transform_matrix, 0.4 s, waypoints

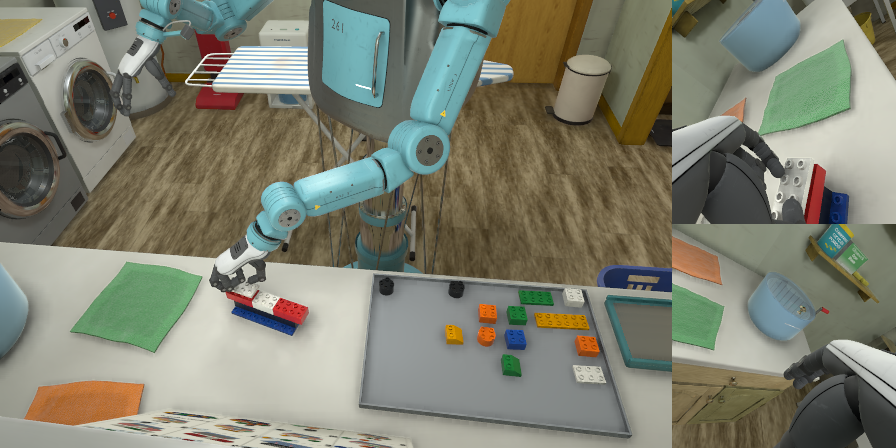R 476 -308 282, 0 0 -100, 100 0 0, 96, tips 15 -12 123, 21 106 124, 4 106 125. L 566 128 58, 1 -1 -100, -92 39 -2, 16, tips 17 -25 107, 17 -67 108, 7 -45 63. Base. Camera 823 729 794, -48 -56 -68, -73 68 -5
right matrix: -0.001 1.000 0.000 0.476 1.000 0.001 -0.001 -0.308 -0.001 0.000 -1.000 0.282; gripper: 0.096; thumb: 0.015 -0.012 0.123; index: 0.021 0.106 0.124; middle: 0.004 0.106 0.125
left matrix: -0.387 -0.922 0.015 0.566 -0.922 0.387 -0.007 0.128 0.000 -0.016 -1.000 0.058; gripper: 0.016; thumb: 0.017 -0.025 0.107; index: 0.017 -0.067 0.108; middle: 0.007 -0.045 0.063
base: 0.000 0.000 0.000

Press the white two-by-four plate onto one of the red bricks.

left matrix: -0.384 -0.923 0.017 0.568 -0.924 0.384 -0.005 0.128 -0.002 -0.018 -1.000 0.053; gripper: 0.000; thumb: 0.017 -0.030 0.105; index: 0.018 -0.061 0.106
